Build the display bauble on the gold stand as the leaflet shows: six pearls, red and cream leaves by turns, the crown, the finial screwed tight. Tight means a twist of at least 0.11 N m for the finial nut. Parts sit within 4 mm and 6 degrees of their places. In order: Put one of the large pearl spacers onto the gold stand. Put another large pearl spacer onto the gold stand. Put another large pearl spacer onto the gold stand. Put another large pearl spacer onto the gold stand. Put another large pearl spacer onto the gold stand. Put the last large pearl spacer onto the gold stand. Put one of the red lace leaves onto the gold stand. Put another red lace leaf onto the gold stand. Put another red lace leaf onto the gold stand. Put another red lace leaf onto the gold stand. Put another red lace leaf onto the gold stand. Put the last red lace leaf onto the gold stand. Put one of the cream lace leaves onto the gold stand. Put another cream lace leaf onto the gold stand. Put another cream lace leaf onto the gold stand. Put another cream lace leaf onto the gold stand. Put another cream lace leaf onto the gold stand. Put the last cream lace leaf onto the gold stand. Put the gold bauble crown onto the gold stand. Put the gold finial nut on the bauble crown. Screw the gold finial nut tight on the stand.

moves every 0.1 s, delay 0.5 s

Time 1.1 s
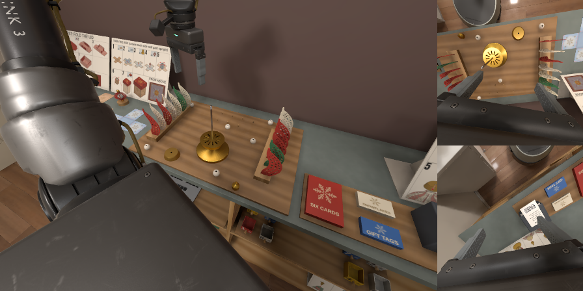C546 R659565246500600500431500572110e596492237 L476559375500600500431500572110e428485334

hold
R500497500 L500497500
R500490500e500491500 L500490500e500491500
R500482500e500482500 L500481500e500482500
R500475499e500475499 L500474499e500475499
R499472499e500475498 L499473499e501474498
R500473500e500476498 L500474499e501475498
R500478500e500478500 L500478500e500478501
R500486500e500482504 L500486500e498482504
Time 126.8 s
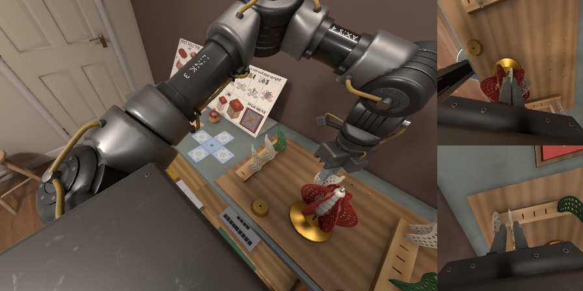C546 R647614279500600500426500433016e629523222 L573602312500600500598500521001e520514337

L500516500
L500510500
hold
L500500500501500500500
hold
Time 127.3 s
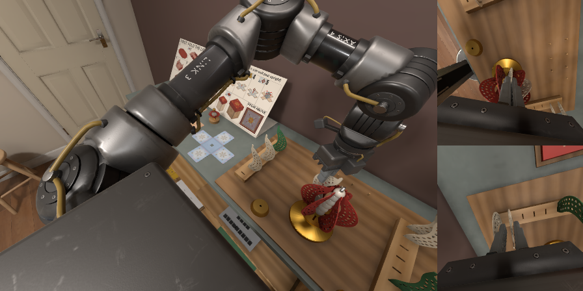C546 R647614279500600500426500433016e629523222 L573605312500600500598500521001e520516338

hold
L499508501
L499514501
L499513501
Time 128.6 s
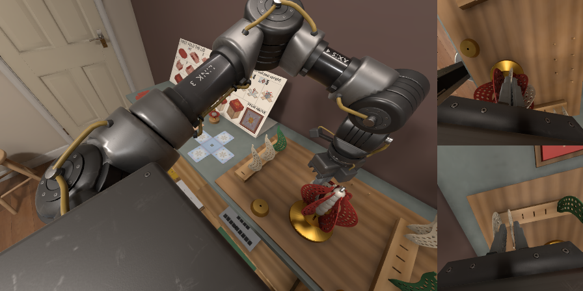C546 R647614279500600500426500433016e630523222 L573612312500600500598500521001e522521339

L492483520500495500500
L485487532500491500500e477490516
L478497546500486500500e469497525
L472507554500482500500e465505530
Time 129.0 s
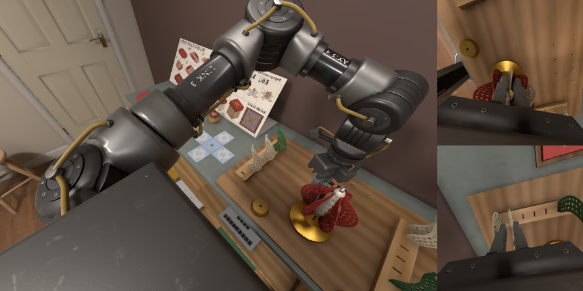C546 R647614279500600500426500433016e629523222 L573613312500600500598500521016e522522339

L469513559500479500500e463512532
L470513559500479500500e464512529
L472513555500480500500e467512524
L475511548500483500500
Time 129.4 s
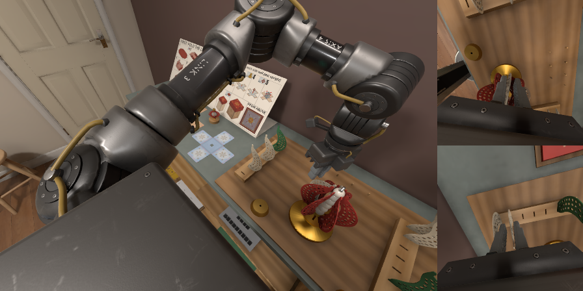C546 R647614279500600500426500433016e629523223 L570607319500600500596500526016e516518343

L481508535501487500500
L488504523501492500500
L494502510
L498501504500499501500
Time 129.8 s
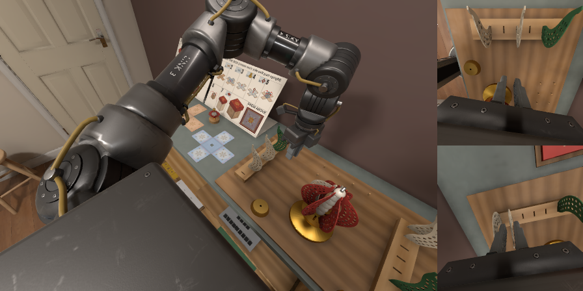C547 R647614279500600500426500433016e630523222 L559610341500600500586500551016e502521354

hold
hold
hold
hold
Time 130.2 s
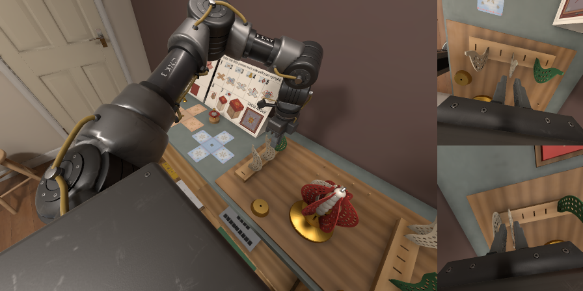C547 R647614279500600500426500433016e630523222 L551614356500600500575500566016e493524360

hold
L500510499
L501519499
L500524500
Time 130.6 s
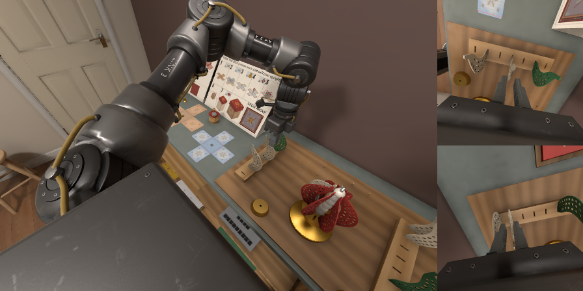C546 R647614279500600500426500433016e629523222 L551614357499600500575500567016e493525360

L500521500
L500514500
hold
hold
hold
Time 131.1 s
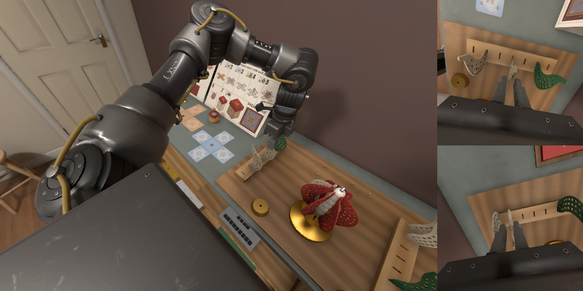C546 R647614279500600500426500433016e629523222 L551619357499600500575500566016e494527361

hold
L500500500500500499484
hold
hold
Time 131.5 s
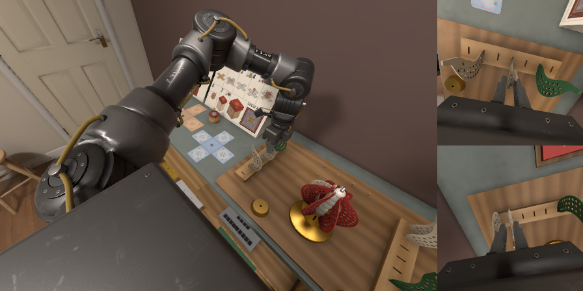C546 R647614279500600500426500433016e629523222 L551623357499600500575500566016e495531361

hold
hold
L500500500
L500498500
L500491500
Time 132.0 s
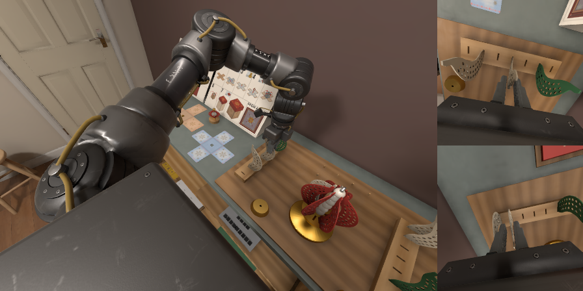C546 R647614279500600500426500433016e629523222 L551623357500600500575500566014e494531361

L501482499500501500500
L506474492500506500500
L513470484500513500500e511476487
L522468471500526500500
L526467460500538500500
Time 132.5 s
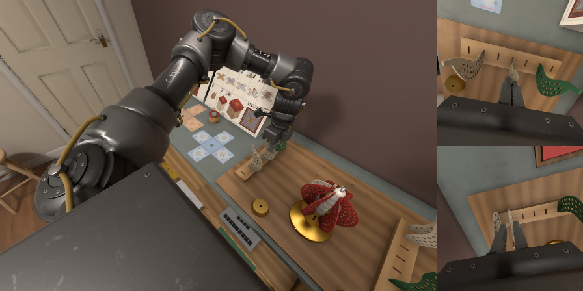C546 R647614279500600500426500433016e629523222 L551623357500600500575500566001e494531361

L519473457500547500500
L507481461501552500500
L495489466500555500500e503480488
L488493469500554500500e499482491
